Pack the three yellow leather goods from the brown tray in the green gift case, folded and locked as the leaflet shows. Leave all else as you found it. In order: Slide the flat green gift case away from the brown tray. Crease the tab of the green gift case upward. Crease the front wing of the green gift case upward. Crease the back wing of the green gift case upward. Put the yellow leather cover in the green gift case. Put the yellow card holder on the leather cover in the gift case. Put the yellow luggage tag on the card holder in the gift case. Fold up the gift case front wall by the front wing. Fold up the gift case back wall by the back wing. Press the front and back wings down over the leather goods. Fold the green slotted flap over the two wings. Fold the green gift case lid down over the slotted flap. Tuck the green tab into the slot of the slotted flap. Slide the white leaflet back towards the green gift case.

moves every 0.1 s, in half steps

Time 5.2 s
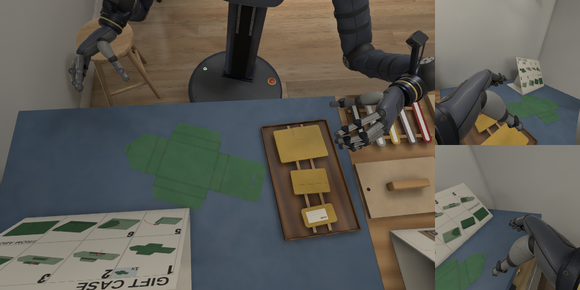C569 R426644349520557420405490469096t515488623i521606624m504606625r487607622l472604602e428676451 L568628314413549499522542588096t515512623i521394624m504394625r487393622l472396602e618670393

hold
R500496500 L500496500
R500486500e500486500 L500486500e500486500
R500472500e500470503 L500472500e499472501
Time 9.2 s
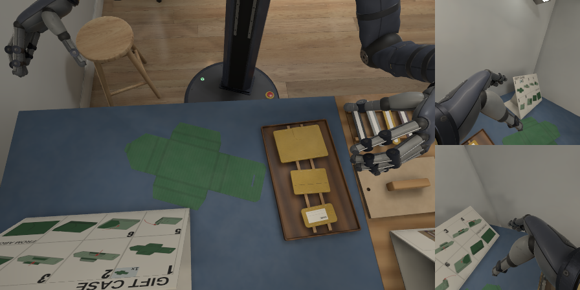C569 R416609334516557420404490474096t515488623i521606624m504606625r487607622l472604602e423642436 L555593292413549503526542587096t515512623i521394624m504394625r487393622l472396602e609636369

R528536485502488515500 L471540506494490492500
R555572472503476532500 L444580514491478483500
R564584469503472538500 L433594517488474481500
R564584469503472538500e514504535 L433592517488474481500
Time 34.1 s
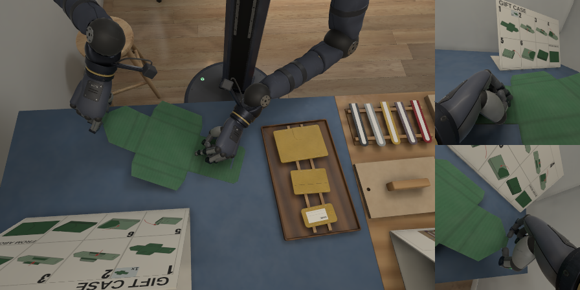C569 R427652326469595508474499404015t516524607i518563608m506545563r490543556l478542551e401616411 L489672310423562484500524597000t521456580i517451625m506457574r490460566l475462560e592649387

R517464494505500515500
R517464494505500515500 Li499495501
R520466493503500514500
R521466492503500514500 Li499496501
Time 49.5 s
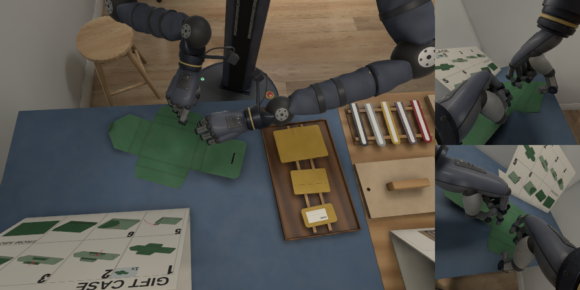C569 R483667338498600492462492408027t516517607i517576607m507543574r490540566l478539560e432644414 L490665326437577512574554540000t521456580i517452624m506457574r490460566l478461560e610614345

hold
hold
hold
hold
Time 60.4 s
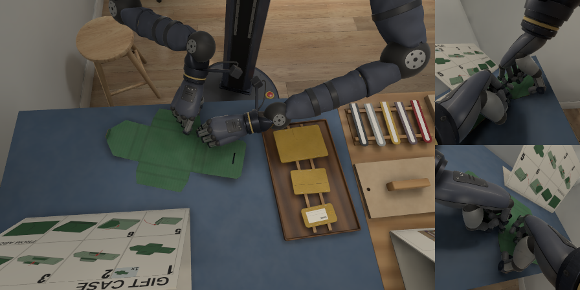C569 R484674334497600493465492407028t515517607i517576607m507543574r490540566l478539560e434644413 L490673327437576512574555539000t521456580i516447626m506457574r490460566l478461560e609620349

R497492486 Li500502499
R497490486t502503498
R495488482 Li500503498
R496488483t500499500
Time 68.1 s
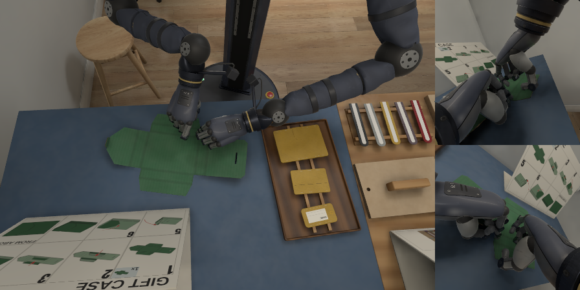C569 R483671328498600492470492405023t517521605i517576607m507543574r490540566l478539560e432642409 L489673325435576507569556546000t521456580i518451625m506457574r490460566l478461560e609625354

R495490479t499496502 Li501511495
R495496479
R495500476 Li502512495
R496506478
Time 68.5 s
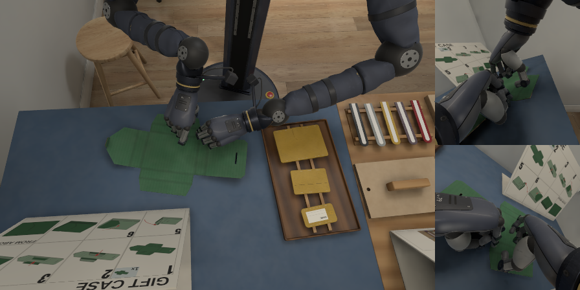C569 R482670324498600492469492405027t516518607i517576607m507543574r490540566l478539560e432640405 L489673325435576506569556546000t521456580i517450625m506457574r490460566l478461560e609625354

R496506483 Li502511495
Li500513494
R500494500
R502484504
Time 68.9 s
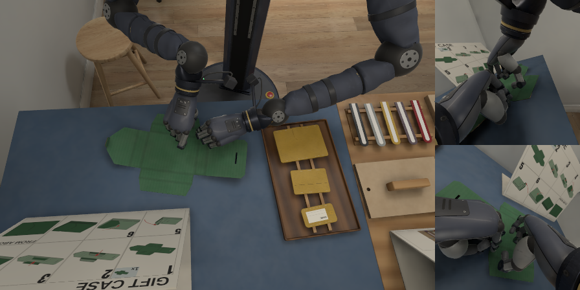C569 R481670322498600492469492405027t516517607i517576607m507543574r490540566l478539560e433640404 L489673326435576507569556546000t521456580i517450625m506457574r490460566l478461560e609625354

R500476506 Li503514494
R500474508
R500480506
Li503515494
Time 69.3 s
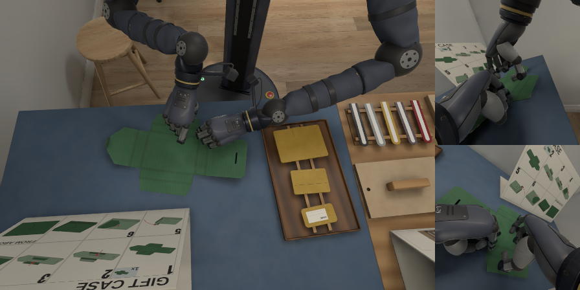C569 R482665324498600492469492405027t516517607i517576607m507543574r490540566l478539560e432640404 L489673326435576507569556546000t521456580i517451625m506457574r490460566l478461560e609625354

Li504517493
Li503515494
R500500500
R505502518500498500500
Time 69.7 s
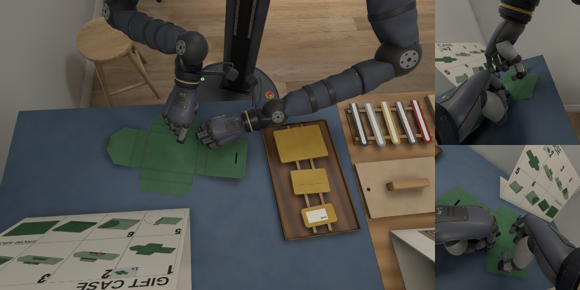C569 R482664324498600492469492405027t516517607i517576607m507543574r490540566l478539560e432640404 L489673325435576507569556546000t521456580i517452624m506457574r490460566l478461560e609625354

R511510550500494500500
R511522559500492500500e481506542 Li502513495
R508536542500494500500
R505542518 Li502512495
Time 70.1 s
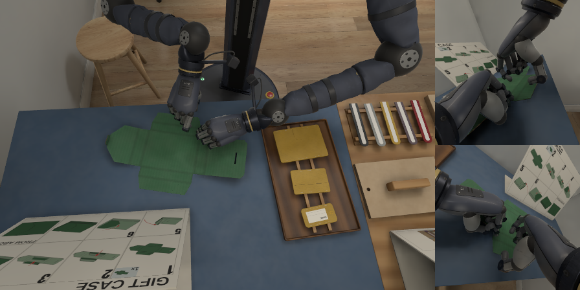C569 R484669334498600492474492404027t516517607i517576607m507543574r490540566l478539560e430641412 L489673325435576507570555546000t521456580i521454624m506457574r490460566l478461560e609625354

R502538504 Li499511495
R499528499
R500524497 Li503512495
R500518497
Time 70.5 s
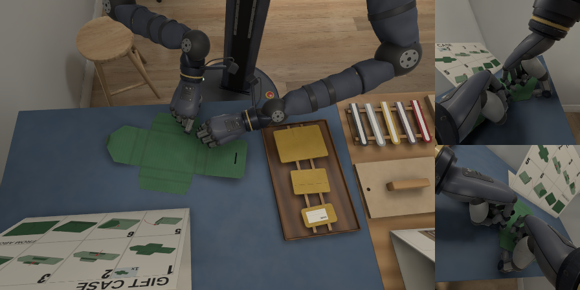C569 R484676335498600492474492404027t516517607i517576607m507543574r490540566l478539560e430642414 L489673326435576507570556546000t521456580i517454624m506457574r490460566l478461560e609625354

hold
R499506499 Li502510495
hold
hold
L504508501
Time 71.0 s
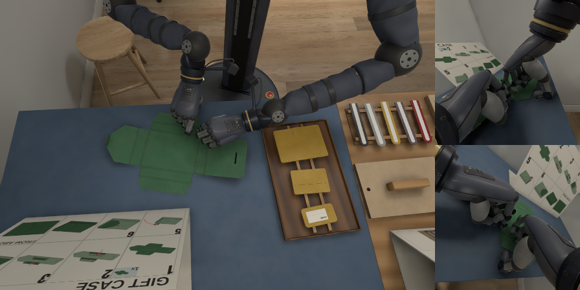C569 R484676335498600492474492404027t516518607i517576607m507543574r490540566l478539560e430642414 L489673326435576507569556546000t521456580i519455624m506457574r490460566l478461560e609625354

Rt501500500 L504496501501498496500i501509496
L498496493501494499500
L494502486501490499500
L495512490i499499500
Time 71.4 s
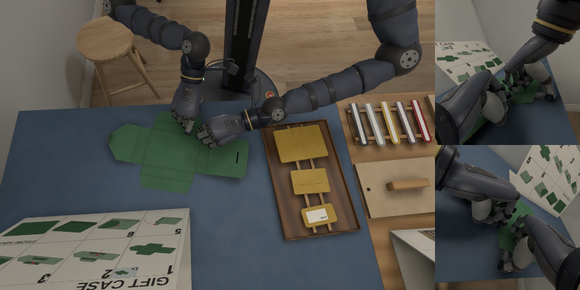C569 R484676335498600492474492404027t516518607i517576607m507543574r490540566l478539560e430642414 L489672324436577505568554549000t520457581i519458622m506457574r490460566l478461560e609625354

Rt502499500 L498520496500498500500
L501520499
L503522497500498497500i498496501
Li498496501
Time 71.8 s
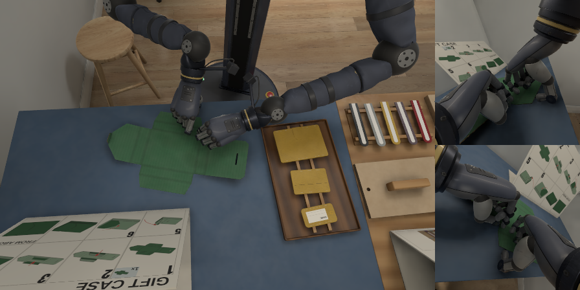C569 R484676335498600492474492404027t516518606i517576607m507543574r490540566l478539560e430642414 L489672324435576504567555549000t521456580i518457622m506457574r490460566l478461560e609626355

Li498496502
R500506497 Li497495502
R504506496500504500500
R508506494500508500500t501499500
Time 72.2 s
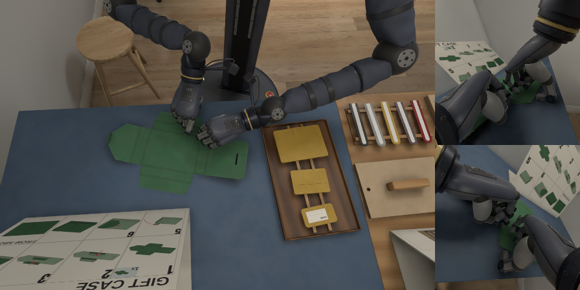C569 R484676335498600492473492404027t516518606i517576607m507543574r490540566l478539560e431643414 L489672325435576504567555550000t521456580i518456623m506457574r490460566l478461560e609627356

R505506491 Li497495502
R501506487
R498506485 Li497495501
R497506486 Li498499500
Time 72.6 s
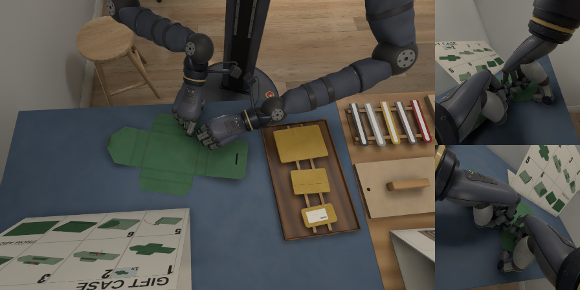C569 R485676333498600492471492405028t517517606i517576607m507543574r490540566l478539560e433643413 L489673324435576504567555550000t521456580i517452625m506457574r490460566l478461560e609627356

hold
Li498497501
Rt499500500
Li498498500
Li498499500
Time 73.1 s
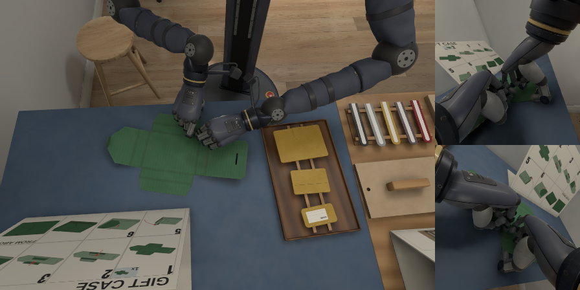C569 R485676332498600492471492405028t516517607i517576607m507543574r490540566l478539560e433643412 L489673324435576503567555550000t521456580i517451625m506457574r490460566l478461560e609627356

hold
R496504496 Li497497501
R496502496 Li498498500
Rt500501500 Li498499500
R498500496 Li498501500
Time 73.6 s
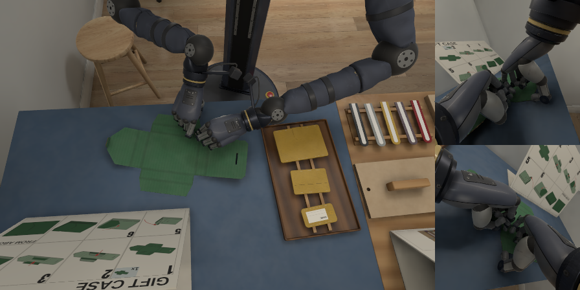C569 R485676332498600492471492405028t516517607i517576607m507543574r490540566l478539560e433643412 L489673324435576504567555550000t521456580i517450625m506457574r490460566l478461560e609627356

R498498496 Li499503499
Li499504499
Li499501499
hold
